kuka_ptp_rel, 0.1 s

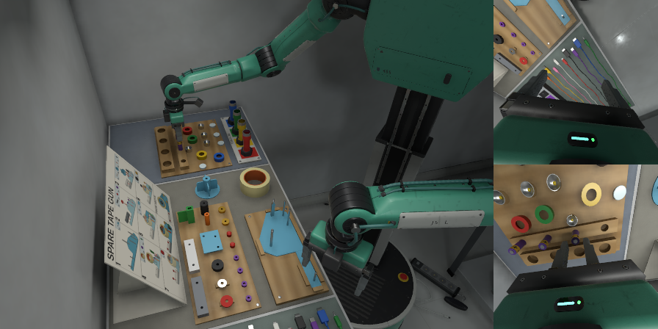R joints -14 41 32 75 42 -86 6, 316 -737 88, 0 0 -100, 65 76 0, 30. L joints 72 15 -87 74 74 -83 59, 651 31 253, 0 0 -100, 0 100 0, 110. Torso joints 930. Base. Camera 1105 118 929, -62 -42 -66, -57 82 1

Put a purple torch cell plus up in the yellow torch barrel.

R: PTP_REL {A1 0.33, A2 -0.12, A3 -0.35, A4 -1.07, A5 -0.15, A6 0.81, A7 -0.46}
